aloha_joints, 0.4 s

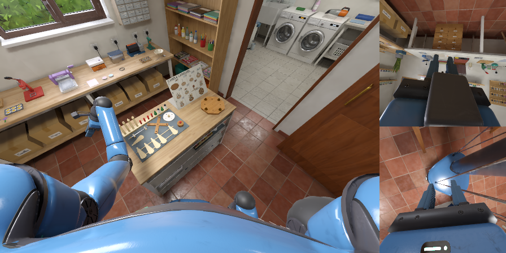R joints 2 -46 132 0 -106 -40, 82 -216 915, -34 1 -94, -58 79 22, 40. L joints 26 30 85 -48 -108 -107, 473 584 1110, -32 63 -71, -89 -45 0, 22. Torso joints 800. Base. Camera 101 2 1716, 58 2 -81, 3 -100 0
[0.456, 0.526, 1.475, -0.834, -1.881, -1.875, 0.23, 0.026, -0.803, 2.300, -0.002, -1.844, -0.692, 0.42, 0.800, 0.000, 0.000, 0.000]

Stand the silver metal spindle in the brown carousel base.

[0.455, 0.528, 1.471, -0.834, -1.880, -1.873, 0.23, 0.030, -0.800, 2.298, -0.002, -1.847, -0.695, 0.42, 0.800, 0.071, -0.069, 0.071]
